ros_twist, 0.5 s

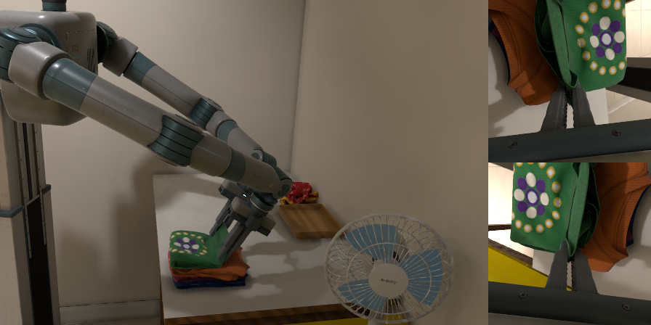R 567 -133 873, -50 -10 -86, 81 27 -51, 7. L 526 -3 874, -48 -20 -85, -82 -24 52, 9. Base. Camera 706 -1292 1539, -8 95 -32, 99 10 5

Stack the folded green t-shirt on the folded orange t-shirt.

right_twist: {linear: {x: 0.018, y: 0.004, z: -0.002}, angular: {x: 0.00, y: 0.00, z: 0.00}}
right_gripper: {position: 0.004}
left_twist: {linear: {x: 0.016, y: 0.006, z: -0.001}, angular: {x: 0.00, y: 0.00, z: 0.02}}
left_gripper: {position: 0.005}
cmd_vel: {linear: {x: 0.000, y: 0.000}, angular: {z: 0.000}}
